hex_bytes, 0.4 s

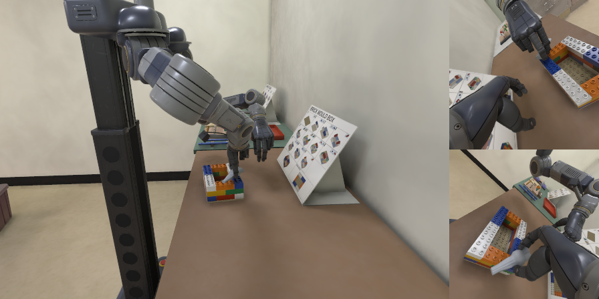R 24 358 838, 5 99 11, -4 -11 99, 40, tips 15 14 124, 24 61 125, 6 77 125, -10 43 56, -22 42 50. L 123 358 976, 0 100 0, -15 0 99, 59, tips 15 -10 124, 24 -83 125, 7 -84 125, -10 -40 66, -22 -39 59. Base. Camera 465, -1 32 95, 100 3 0

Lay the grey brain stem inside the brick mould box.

94BA1B82E7A186444DBEE8008008008008008008008008008008008008008008007FD80480180080080062E800800800800800800800800800800800800800800800800800800
